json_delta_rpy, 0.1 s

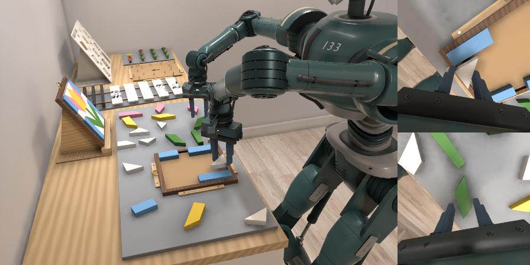R 367 -384 57, 1 1 -100, 93 -37 0, 39. L 372 -46 64, 0 0 -100, 71 -70 0, 36. Base. Camera 604 845 645, -16 -87 -47, -98 21 -6

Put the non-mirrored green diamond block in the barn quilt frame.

{"right": {"position": {"x": -0.4, "y": 0.3, "z": -2.6}, "rotation": {"roll": -0.3, "pitch": 0.0, "yaw": 0.3}}, "left": {"position": {"x": -0.3, "y": 0.2, "z": -0.8}, "grip": 0.00}}
